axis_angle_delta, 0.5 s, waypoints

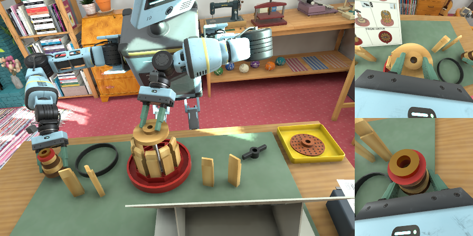R 600 -381 57, 73 22 -65, 29 -96 0, 71. L 575 2 205, 73 -24 -64, -31 -95 0, 44. Base. Camera 1116 170 644, -79 -11 -60, -6 99 -12

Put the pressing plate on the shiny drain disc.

right position: 0.0 0.1 0.1; rotation: 0.15 -0.99 0.00 0.1; gripper: 6.2
left position: -0.1 0.0 -7.8; rotation: -0.91 -0.37 -0.18 0.1; gripper: 3.4
base: 0.0 0.0 0.0
